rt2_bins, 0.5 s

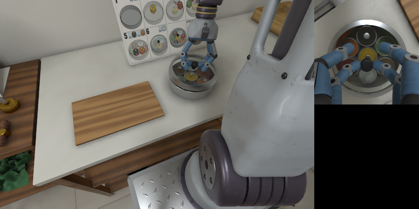R 646 -122 111, -27 15 -95, 51 86 0, 42, tips 18 -29 147, 18 29 147, -18 17 145, -18 -18 145. Camera 303 163 472, 53 -21 -82, -37 -93 0

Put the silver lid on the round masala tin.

0 128 128 114 128 128 128 170 128 128 128 128 128 128 128 128 128 128 128 128
